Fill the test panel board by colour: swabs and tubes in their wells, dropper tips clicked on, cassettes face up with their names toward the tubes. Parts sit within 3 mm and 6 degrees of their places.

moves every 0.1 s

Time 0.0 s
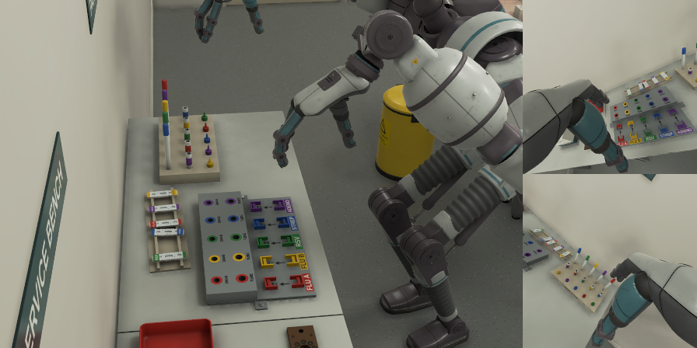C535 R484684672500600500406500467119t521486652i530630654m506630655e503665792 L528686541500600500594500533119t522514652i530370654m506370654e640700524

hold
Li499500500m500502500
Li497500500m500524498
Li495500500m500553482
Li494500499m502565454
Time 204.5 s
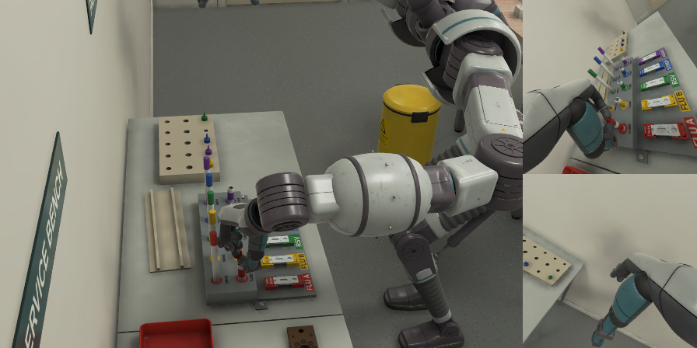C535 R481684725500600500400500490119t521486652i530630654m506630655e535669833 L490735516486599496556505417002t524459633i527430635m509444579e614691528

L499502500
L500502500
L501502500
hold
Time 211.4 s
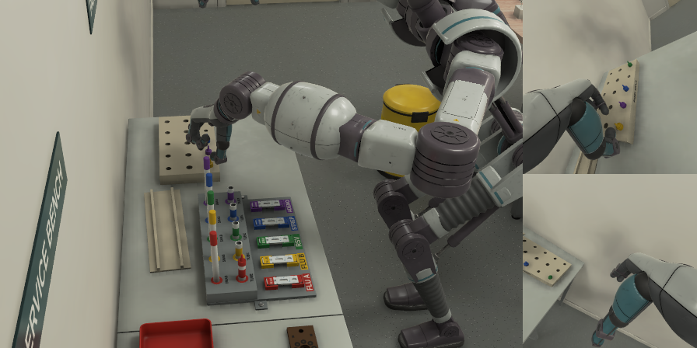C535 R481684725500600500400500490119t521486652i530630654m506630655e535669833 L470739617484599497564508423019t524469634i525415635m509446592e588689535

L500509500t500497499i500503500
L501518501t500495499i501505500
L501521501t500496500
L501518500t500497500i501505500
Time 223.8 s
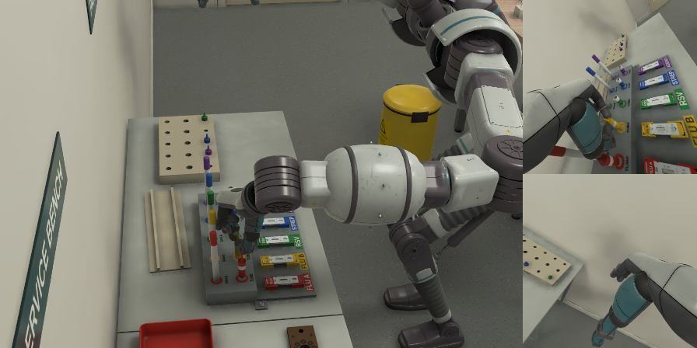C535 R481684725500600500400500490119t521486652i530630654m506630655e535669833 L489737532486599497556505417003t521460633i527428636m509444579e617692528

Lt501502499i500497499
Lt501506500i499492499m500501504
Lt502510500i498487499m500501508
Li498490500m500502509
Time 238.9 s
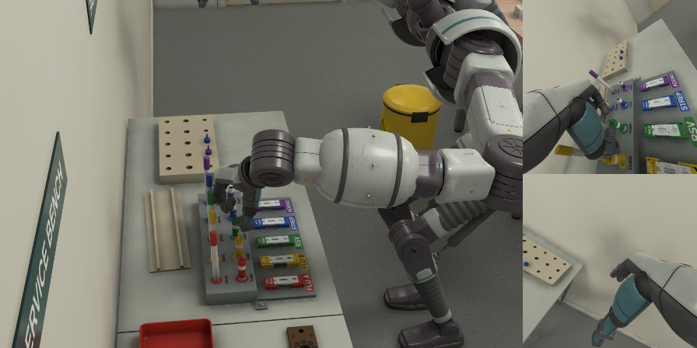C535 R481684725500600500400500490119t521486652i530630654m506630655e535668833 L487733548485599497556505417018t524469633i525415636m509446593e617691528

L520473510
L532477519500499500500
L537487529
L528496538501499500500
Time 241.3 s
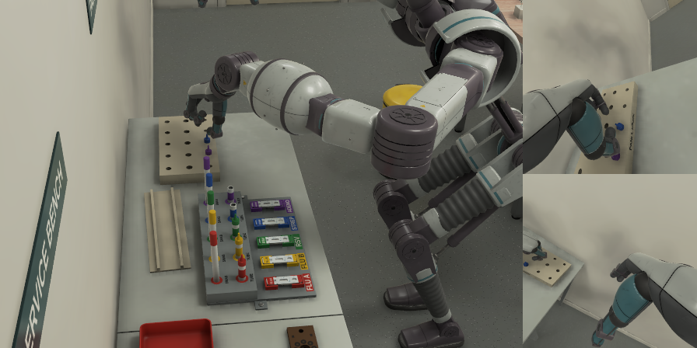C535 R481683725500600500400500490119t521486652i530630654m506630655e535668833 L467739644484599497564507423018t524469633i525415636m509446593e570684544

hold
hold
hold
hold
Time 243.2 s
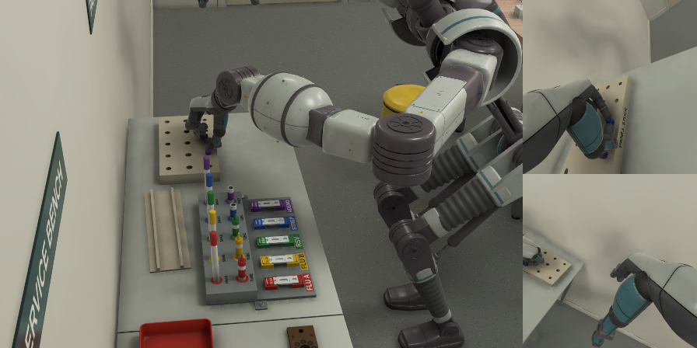C535 R481684725500600500400500490119t521486652i530630654m506630655e535668834 L468748645484599497564508423003t524461633i527429635m509446593e570689543

Lt501495498i501504498m500501496
L500501500t501493498i501507497
L500492500m500500496e500494500
L501480498t501492498i501507498m500500496e503488499
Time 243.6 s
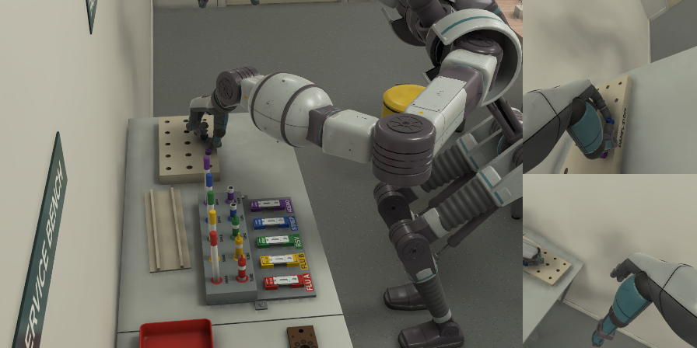C535 R481684725500600500400500490119t521486652i530630654m506630655e535668833 L468748644484599497564508423001t524460632i527430634m509447589e570688543

L504464493m500500496
L509455485t501491497i501508497m500500496
L516463473500501500500
L521474462500502499500m500500496
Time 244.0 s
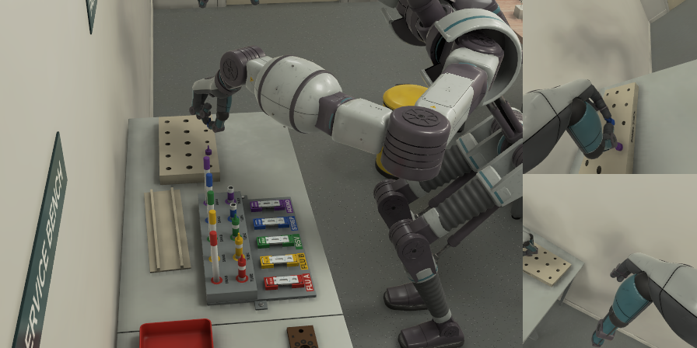C535 R481684725500600500400500490119t521486652i530630654m506630655e535668834 L471732639484599497563508423001t523459633i527430635m509446584e576684540

L524487455e541500482
L526495453499502499500m500499497
L527499453
L526499453500502499500
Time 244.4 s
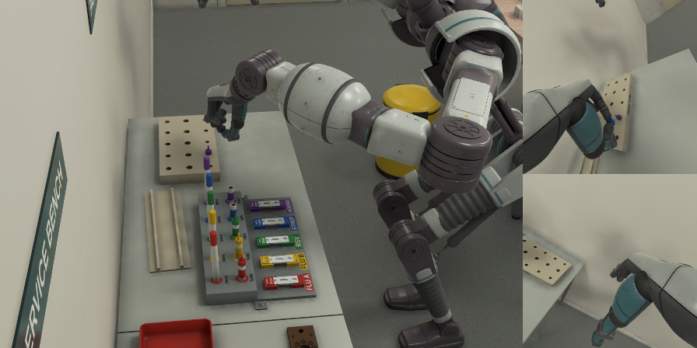C535 R481684725500600500400500490119t521486652i530630654m506630655e535668833 L481728620484599497561507421001t523459633i527430635m509445580e594686533

L526500452500502499500t502492497m500499498
L526501452499502499500
L526501452499502499500e542505492
L526500453e539504495
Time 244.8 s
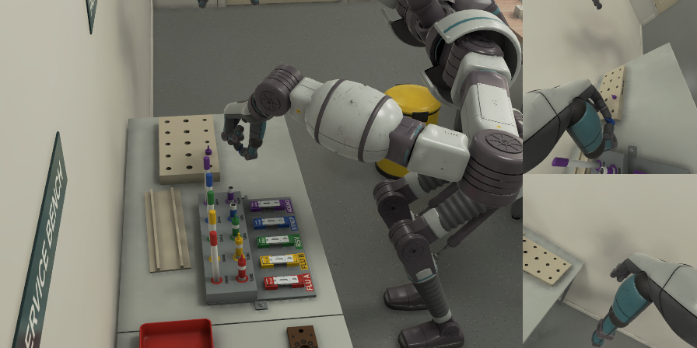C535 R481684725500600500400500490119t521486652i530630654m506630655e535668833 L491728600484599497559507420002t524460633i527430635m509444578e612689528

L526500452500502499500e538505496
L523502452e534506498
L512503450499502499500
L499504450
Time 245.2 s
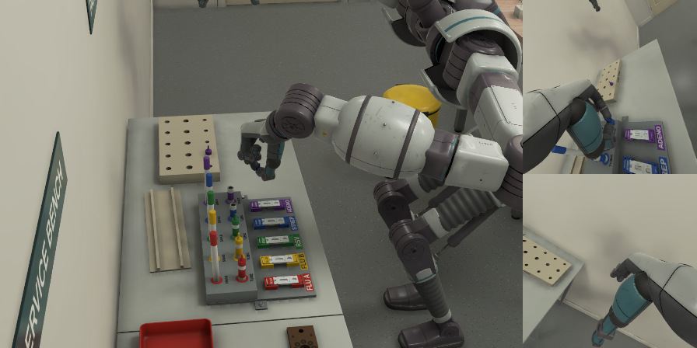C535 R481683725500600500400500490119t521486652i530630654m506630655e535668833 L500729580484599497557507418002t524460633i527430635m509444578e627691527

L482507457
L469508466499501499500
L467508479
L475505488
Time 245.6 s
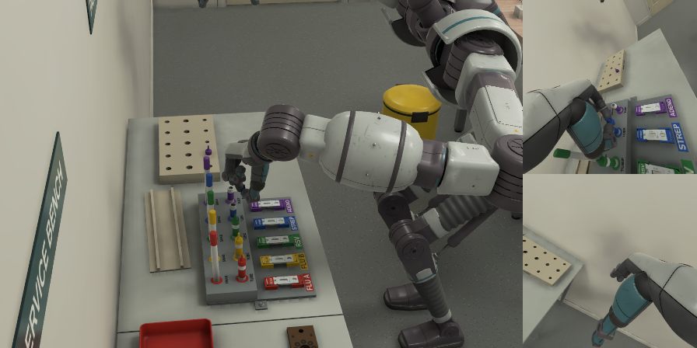C535 R481684725500600500400500490119t521486652i530630654m506630655e535668833 L490732565485599497556506417002t524460633i527430635m509444578e619691527

L487502495499500500500
hold
hold
hold
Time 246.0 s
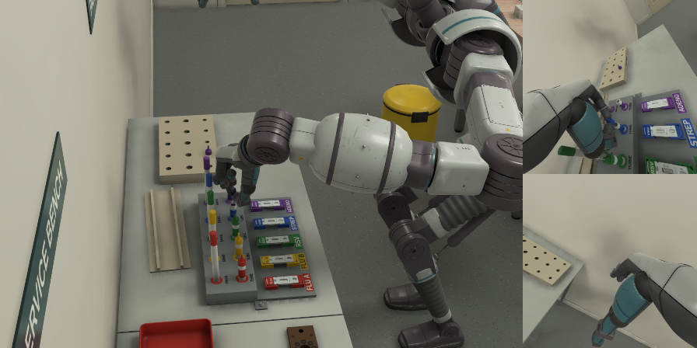C535 R481683725500600500400500490119t521486652i530630654m506630655e535668833 L487732564485599496556505417002t524460633i527430635m509444578e616691528

L500503500
L500505500
L499506500
L497506501
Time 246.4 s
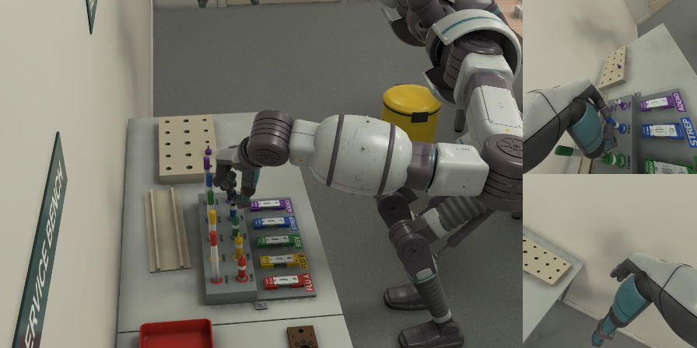C535 R481684725500600500400500490119t521486652i530630654m506630655e535668833 L487734564485599496556505417002t524460633i527430635m509444578e616691528

L496505501
L497503501
L498502501
L499502501
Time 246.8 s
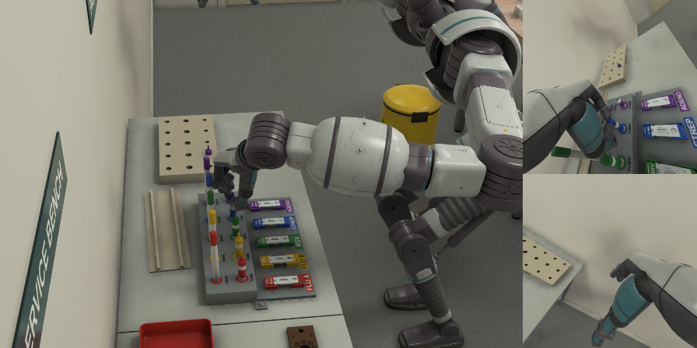C535 R481684725500600500400500490119t521486652i530630654m506630655e535668833 L485735564485599496556505417002t524460633i527430635m509444578e615691528

L500502500
hold
L500502499
hold
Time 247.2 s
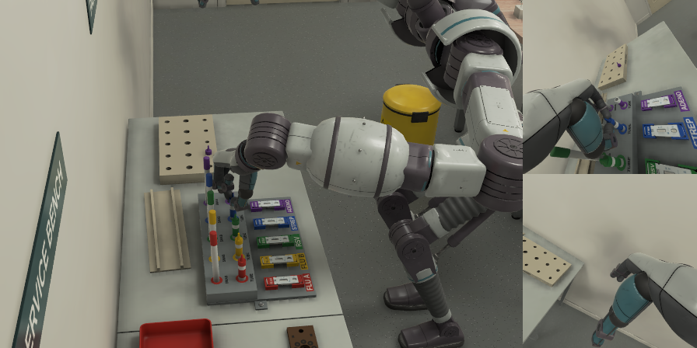C535 R481684725500600500400500490119t521486652i530630654m506630655e535668833 L485736564485599496556505417002t524460633i527430635m509444578e615692528

hold
hold
L500503500t503485493i503513492m500500502
L500505500t504477488i505521487e501497499
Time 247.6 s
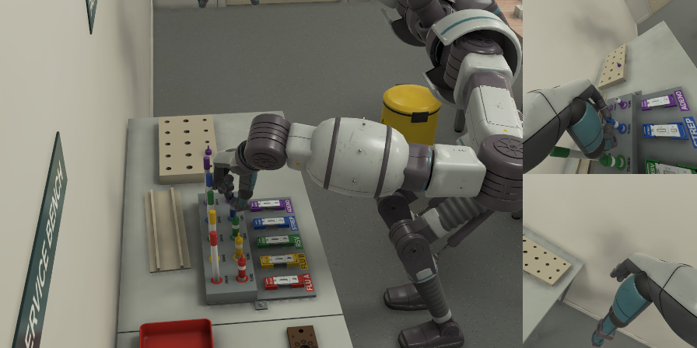C535 R481684725500600500400500490119t521486652i530630654m506630655e535668833 L485736564485599496556505417002t524459633i528430635m509444579e615692528

L500508499t504474486i505523485m500500501
L500510499t505473485i505524484
L500513499i505524485m500500499
L500514499
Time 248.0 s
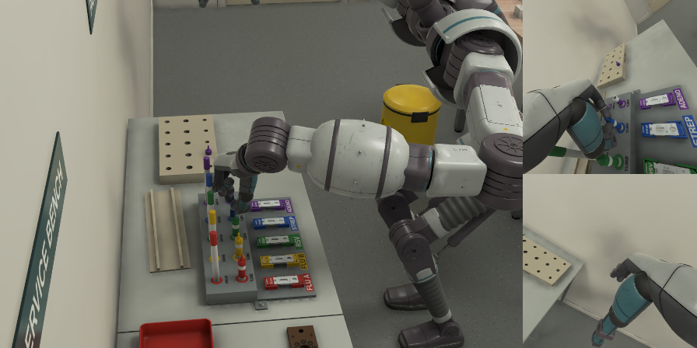C535 R481683725500600500400500490119t521486652i530630654m506630655e535668833 L486738564485599496556505417001t524459632i527430635m509444579e615691528

hold
L499509500
L499506500
L499504500
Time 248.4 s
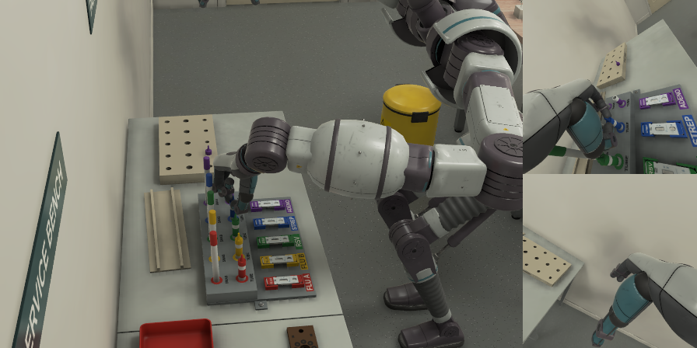C535 R481684725500600500400500490119t521486652i530630654m506630655e535668833 L486738564485599496556505417001t524459632i527430635m509444579e615691528

L499502500
L499500500
hold
hold
